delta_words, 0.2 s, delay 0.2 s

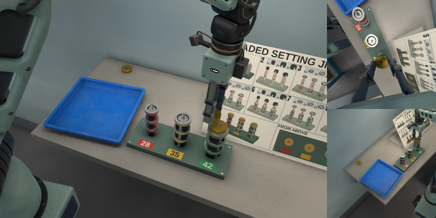R 139 469 482, 1 100 0, 53 0 85, 43. Base. Camera 653, 2 70 72, 100 -2 0

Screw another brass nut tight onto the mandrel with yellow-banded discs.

R left 34 away 12 ccw 36 close 9
